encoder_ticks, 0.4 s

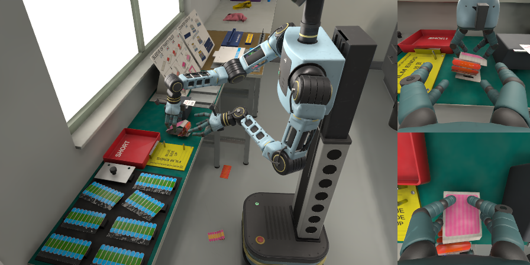R joints 50 3 -43 59 30 -94 131, 578 -78 839, 9 -1 -100, -14 -99 0, 18, tips 19 -21 128, 19 13 127, -19 39 131, -19 -37 130. L joints 4 8 -58 102 -52 -58 156, 470 -37 863, 93 -12 -35, -13 -99 0, 110, tips 19 63 131, 19 -63 131, -19 -37 131, -19 40 131. Torso joints 712. Base. Camera 335 1083 1675, 9 -79 -60, -100 -8 -3
2621,2084,1562,2719,2390,981,3542,18,19,-21,128,19,13,127,-19,39,131,-19,-37,130,2094,2138,1385,3214,1452,1385,3825,110,19,63,131,19,-63,131,-19,-37,131,-19,40,131,712,0,0,2048

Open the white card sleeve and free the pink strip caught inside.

2621,2084,1562,2717,2390,982,3541,26,19,-24,129,19,18,128,-19,19,128,-19,-20,128,2087,2130,1384,3240,1471,1360,3791,110,19,63,131,19,-63,131,-19,-37,131,-19,41,131,712,0,0,2048
